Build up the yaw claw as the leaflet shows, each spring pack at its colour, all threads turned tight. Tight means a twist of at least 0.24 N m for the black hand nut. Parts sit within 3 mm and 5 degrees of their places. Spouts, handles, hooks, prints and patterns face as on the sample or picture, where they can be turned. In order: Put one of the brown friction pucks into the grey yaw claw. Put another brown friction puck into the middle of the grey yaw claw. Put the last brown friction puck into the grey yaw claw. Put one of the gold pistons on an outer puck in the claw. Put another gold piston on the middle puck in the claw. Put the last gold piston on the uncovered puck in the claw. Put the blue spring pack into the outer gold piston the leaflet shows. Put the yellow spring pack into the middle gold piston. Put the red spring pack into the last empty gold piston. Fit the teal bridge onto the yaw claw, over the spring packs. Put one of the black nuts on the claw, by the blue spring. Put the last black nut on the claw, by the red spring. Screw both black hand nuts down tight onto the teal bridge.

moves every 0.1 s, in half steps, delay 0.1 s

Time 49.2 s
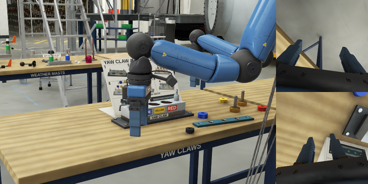C514 R567588672500600500450500413039e628545623 L500582487500600500480500402094e576538506

hold
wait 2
B500506493
B500517482
B499529469
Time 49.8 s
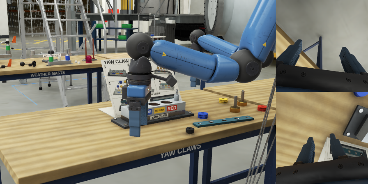C514 R568588672500600500450500414039e628545622 L499582488500600500480500402094e575538506

B498539459
B499545452
B499548449
B499547449
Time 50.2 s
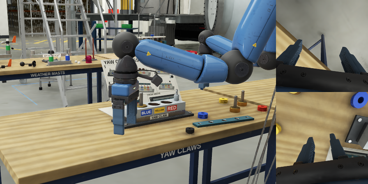C514 R578588665500600500440500420039e632545607 L488582489500600500468500405094e566538498

B499542453
R499504506 B500535461
B500525472
B499514484
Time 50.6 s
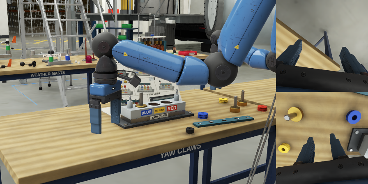C514 R589588653500600500429500430039e635545589 L475582492500600500455500411094e553538491

hold
hold
hold
hold
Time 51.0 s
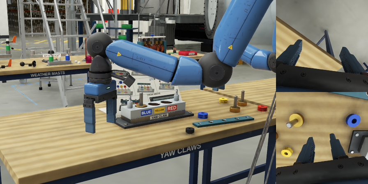C514 R591588651500600500427500432039e635545586 L472582493500600500453500412094e551538490

hold
hold
hold
hold
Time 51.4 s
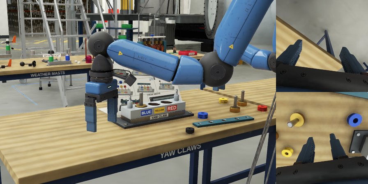C514 R591588651500600500427500432039e635545586 L473582494500600500453500412094e551538490

hold
hold
R519502506
R539502511
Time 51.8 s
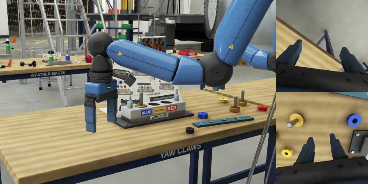C514 R591588651500600500427500432039e635545586 L473582494500600500453500412094e551538489

R563502516
R581504520
R580502522
R566502520
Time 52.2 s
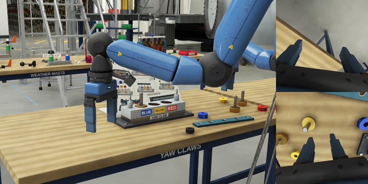C514 R604589655499600500427500432039e637545583 L473582494500600500453500412094e551538490

R540512513
R517520505
hold
R500502500
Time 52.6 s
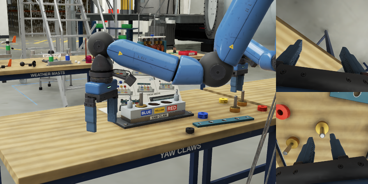C514 R614592658499600500427499432039e637545582 L473582494500600500453500412094e551538489

hold
hold
R500512500
R498528499
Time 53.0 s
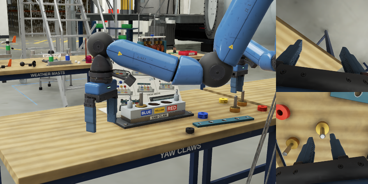C514 R614592658500600500427500432039e637545582 L473582494500600500453500412094e551538489

R499542497
R498550499
R500546500
R500536500
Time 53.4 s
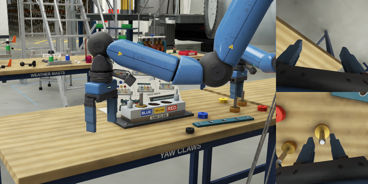C514 R614601657500600500427500432039e637545581 L473582494500600500453500412094e551538489

R500526500
R500518500500500500461
R500510500
R500504500
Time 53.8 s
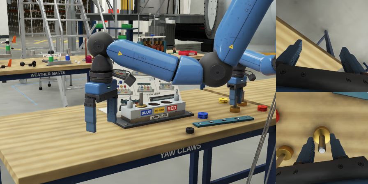C514 R614607657500600500427500432039e637545581 L473582494500600500453500412094e551538489

hold
hold
hold
hold
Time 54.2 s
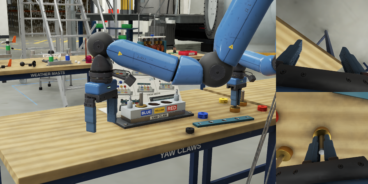C514 R614608657500600500427500432015e637545581 L473582494500600500453500412094e551538489

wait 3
R503500499
hold
hold
R501500498
hold
R501496498
R497480497
R485462494
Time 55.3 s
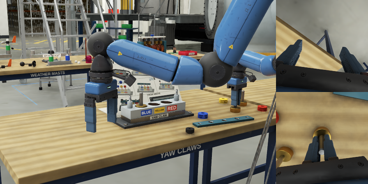C514 R614607657500600500427500432015e638545581 L473582494500600500453500412094e551538490

R456456481500502500500
R425456467
R409462458
R404470454500502500500
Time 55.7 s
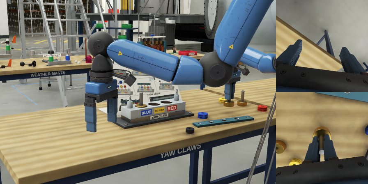C514 R602599652500600500426500432015e638545581 L473582494500600500453500412094e551538490

R404472449
R405470448499502502500
R406470446
R408470445499502502500
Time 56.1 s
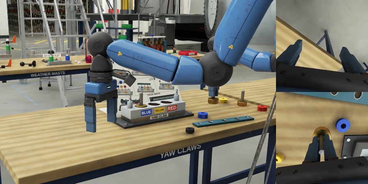C514 R581593641501600500425500433015e636545583 L473582494500600500453500412094e551538490

R405468448
R403470451500502500500
R398472458
R395476465499502502500
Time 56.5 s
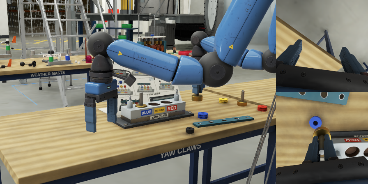C514 R561587630501600500424501434015e629545588 L473582494500600500453500412094e551538490

R393480475
R392486483499502502500
R389490489
R391496494
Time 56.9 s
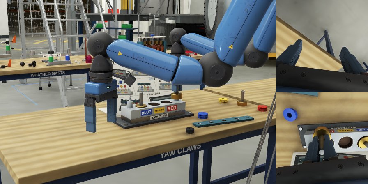C514 R537584625500600500424500436015e612541594 L473582494500600500453500412094e551538490

R405502498500502500500
R424508499
R451512503
R475514502501500503500
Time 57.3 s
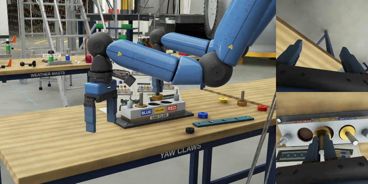C514 R518586624501600500423501436015e594533598 L472582494500600500453500412094e551538490

R493508501
hold
hold
R500496500
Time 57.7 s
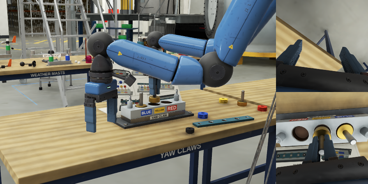C514 R516588625500600500423500436015e591531598 L473582494500600500453500412094e551538489

hold
R498504499
R498512499
R500512500
R500512500
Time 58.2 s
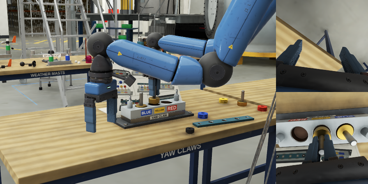C514 R515590624500600500423500436015e591531598 L472582494500600500453500412094e551538489

R502512501
R500512500
R500512500
R500512500500500500516
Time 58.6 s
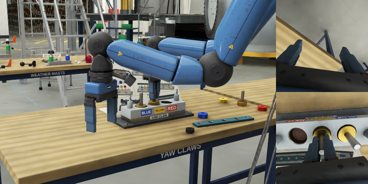C514 R515593625500600500423500436015e591531598 L473582494500600500453500412094e551538489

R500506500
R500500500
hold
hold
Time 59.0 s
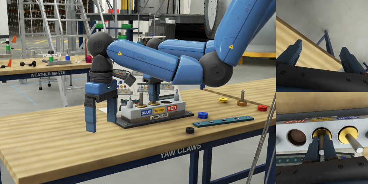C514 R515595625500600500423500436020e591531599 L473582494500600500453500412094e551538489

hold
hold
hold
R503482499
R503460499500500500508
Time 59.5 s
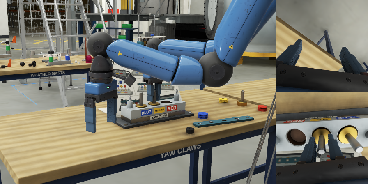C514 R515595625500600500423500436031e591531599 L473582494500600500453500412094e551538489

R509436504
R522424510
R552436521
R582462532
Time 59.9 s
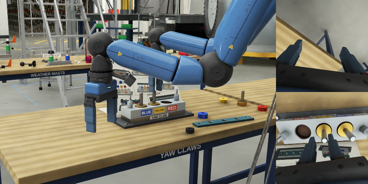C514 R517583626500600500423500436031e593532598 L473582494500600500453500412094e551538490

R600486541
R602500547
R601508549
R598512550
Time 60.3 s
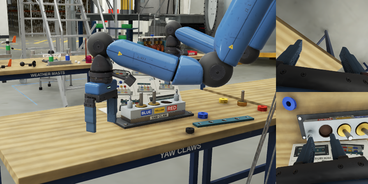C514 R537578634499600500423500436039e606539598 L473582494500600500453500412094e551538490

R597512549
R596512551
R595512552
R596512555
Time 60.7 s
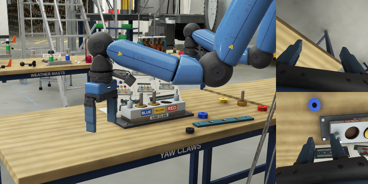C514 R559580645499600500423499436039e619542597 L473582494500600500453500412094e551538489

R596510555
R594510554
R592510555
R592510555
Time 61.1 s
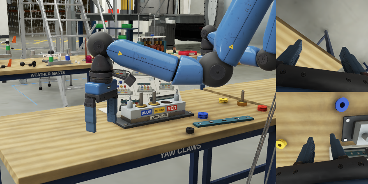C514 R580583657499600500423499436039e627544595 L473582494500600500453500412094e551538489

R593510556
R593508556
R593508556
R595508557
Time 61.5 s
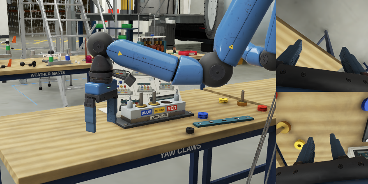C514 R600585669499600500423499436039e631544597 L473582494500600500453500412094e551538489

R593510556
R590514554
R578516547
R564518539
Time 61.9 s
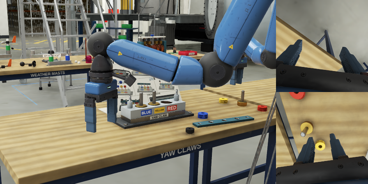C514 R621587681499600500423499436039e634543603 L473582494500600500453500412094e551538489

R541520527
R520518513
R508510506
hold
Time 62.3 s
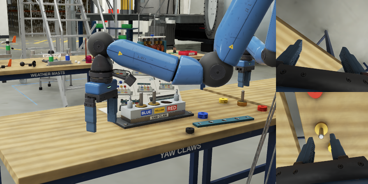C514 R631592686500600500423500436039e636542607 L473582494500600500453500412094e551538489

hold
R497512501
R497528501
R497542501
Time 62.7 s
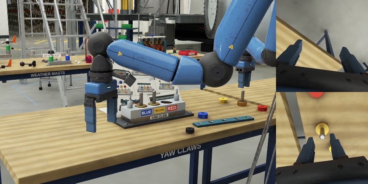C514 R631593687500600500423500436039e636542607 L473582494500600500453500412094e551538489

R498550499
R500546500
R500538500
R500526500
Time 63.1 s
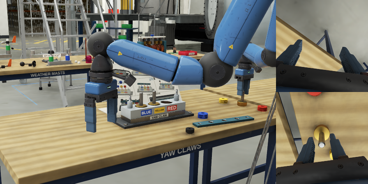C514 R630603687500600500423500436039e635542607 L473582494500600500453500412094e551538489

R500518500500500500461
R500510500
R500504500
hold
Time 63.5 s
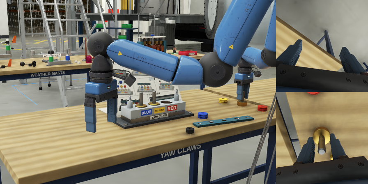C514 R630608687500600500423500436039e635542608 L473582494500600500453500412094e551538489

hold
hold
hold
hold
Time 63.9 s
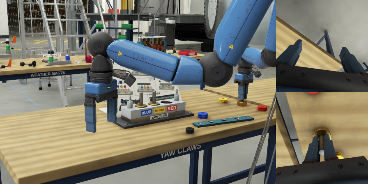C514 R630608687500600500423500436015e635542607 L473582494500600500453500412094e551538490

hold
R496482498
R487462494
R456452485
R425450472
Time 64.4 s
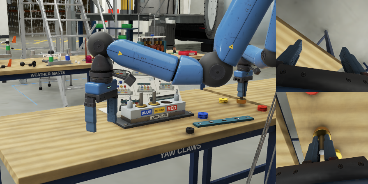C514 R628603686500600500423500436015e635542607 L473582494500600500453500412094e551538489

R409456463
R404464460
R401468461
R401468461
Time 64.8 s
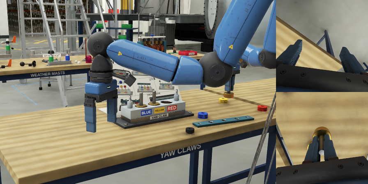C514 R608595678500600500423500436015e632543602 L473582494500600500453500412094e551538489

R402466459
R403464458
R405464458
R405462458
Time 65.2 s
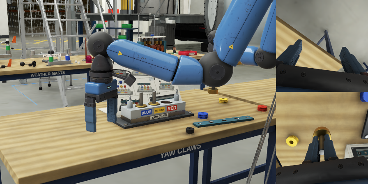C514 R586588669500600500423500436015e627543601 L473582494500600500453500412094e551538490

R405460458
R404462456
R404462456
R407462453
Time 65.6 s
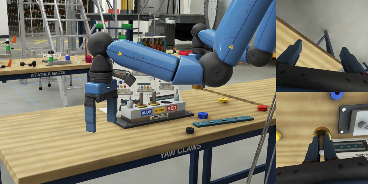C514 R565580660500600500423500436015e619541603 L473582494500600500453500412094e551538490

R409462449501500503500
R410464447
R413468440
R417480435
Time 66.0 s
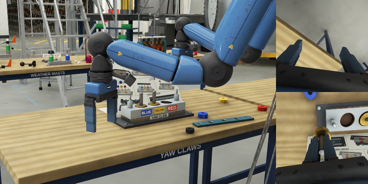C514 R545573649500600501423500436015e609538604 L473582494500600500453500412094e551538490

R430510435
R446542439498500499500
R470562459
R489564480
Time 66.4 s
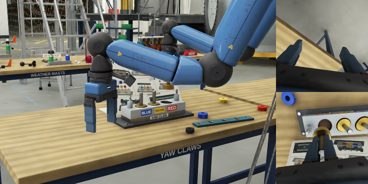C514 R530578635501600500423500436015e601536601 L472582494500600500453500412094e551538489

R500550496
R503532499
R503514499
hold
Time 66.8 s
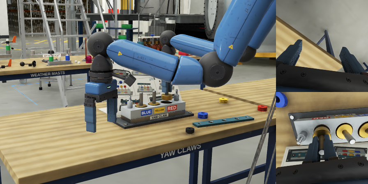C514 R530588633500600500423500436015e602536599 L473582494500600500453500412094e551538489

hold
R502504501
R501512503
R499514502
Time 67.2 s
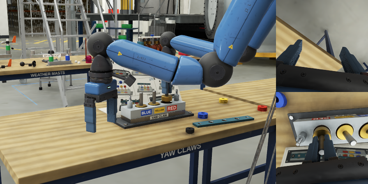C514 R530590633500600500423500436015e602537599 L473582494500600500453500412094e551538489

R499512502
R500512500
R501510498
R501508498
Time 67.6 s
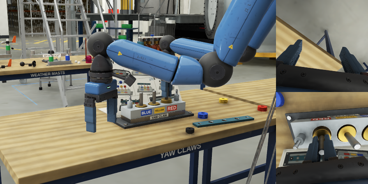C514 R530593634500600500423500436015e602536599 L473582494500600500453500412094e551538489

R503512499500500500516
R502508501
hold
hold
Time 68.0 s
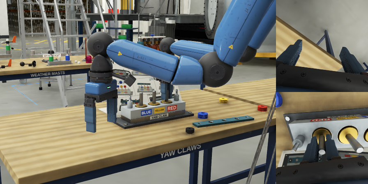C514 R530595634500600500423500436029e602537599 L473582494500600500453500412094e551538489

R501502498
hold
R500500500
hold
hold
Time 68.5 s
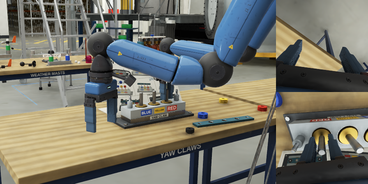C514 R530595634500600500423500436031e602536599 L473582494500600500453500412094e551538489

R503482499
R503462499500500500530
R513444495
R531438489
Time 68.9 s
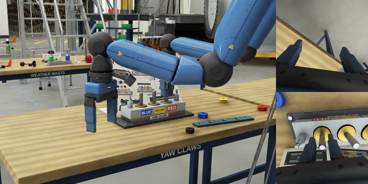C514 R530590634500600500423500436031e602537599 L473582494500600500453500412094e551538489

R562460483
R590494483
R600524491
R597542499
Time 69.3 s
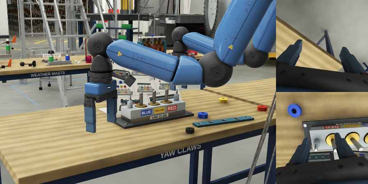C514 R545584630500600500423500436061e612541595 L473582494500600500453500412094e551538490

R591548502
R586550503
R574548502
R555544498
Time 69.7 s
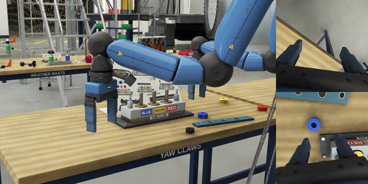C514 R565595631500600500423500436061e629545588 L473582494500600500453500412094e551538489

R531536498
R513526499
R504514500
hold
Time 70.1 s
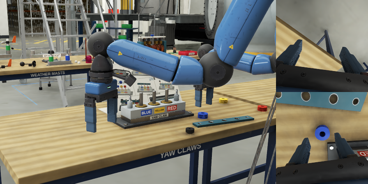C514 R571602630500600500423500436061e635545584 L473582494500600500453500412094e551538489

hold
hold
R498514499
R498532499
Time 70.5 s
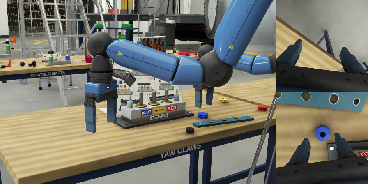C514 R571603630500600500423500436061e636545583 L473582494500600500453500412094e551538490

R498542499
R498542499
R498534499
R500522500502500501460
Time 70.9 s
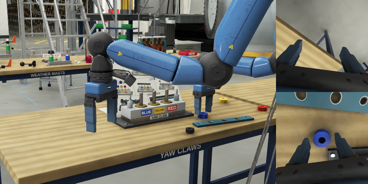C514 R571612630500600500423500436061e635545584 L473582494500600500453500412094e551538489

R500512500502500501460
R501506498500500500460
hold
R502498501500500500460
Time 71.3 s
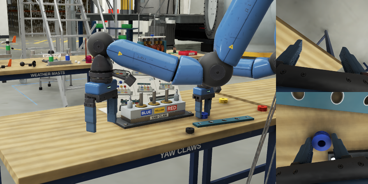C514 R571614630500600500423500436044e635545584 L473582494500600500453500412094e551538489

R502498501500500500490
R500498500500500500490
R500498500500500500490
hold
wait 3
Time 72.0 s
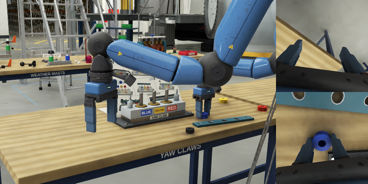C514 R571614630500600500423500436043e635545584 L473582494500600500453500412094e551538489

hold
R496480498
R489460495
R466448483
R439442469
